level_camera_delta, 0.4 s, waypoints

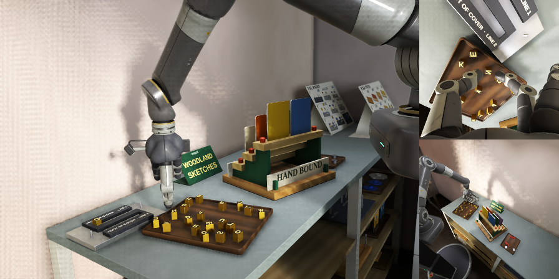R -129 342 903, -1 100 4, -12 -4 99, 25, tips 0 -25 176, 30 124 157, 0 23 178, -30 125 157. Base. Camera 1297, -1 21 98, 100 5 0

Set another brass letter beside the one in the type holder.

R513515503500506499499t500500500i500501500m500500500r500500500 B500500500
